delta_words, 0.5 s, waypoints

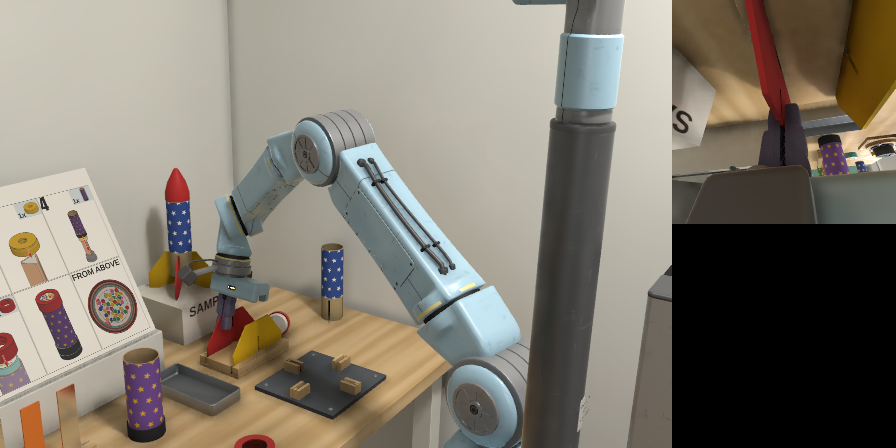R -197 591 1269, -15 96 -22, 82 0 -57, 2. Camera 660, 0 30 95, 100 -1 0

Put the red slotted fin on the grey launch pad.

R right 5 up 77 near 4 tipaway 1 close 1
